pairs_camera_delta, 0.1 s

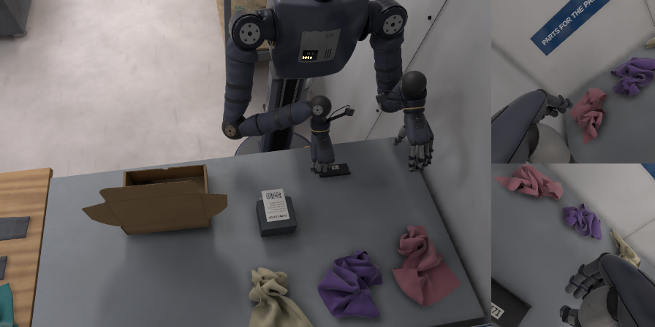R 265 3 1240, -3 49 87, 21 85 -47, 17, tips 15 31 125, 21 63 125, 4 63 125, -12 63 122, -28 65 109. L 500 -27 1115, 2 70 72, -16 -71 69, 96, tips 15 12 123, 21 -106 124, 4 -106 125, -13 -107 122, -28 -104 102. Base. Camera 1196, 3 -49 -87

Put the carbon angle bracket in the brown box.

R: position x=+41 y=-5 z=+16 rotation rx=+0.0 ry=+0.6 rz=+1.1 grip=-1 thumb thumb_x=+0 thumb_y=+0 thumb_z=+0 middle middle_x=+0 middle_y=+1 middle_z=+0 little little_x=+0 little_y=+0 little_z=+0 | L: position x=+0 y=+0 z=+0 | base forward=+0 left=+0 turn_left=+0.0
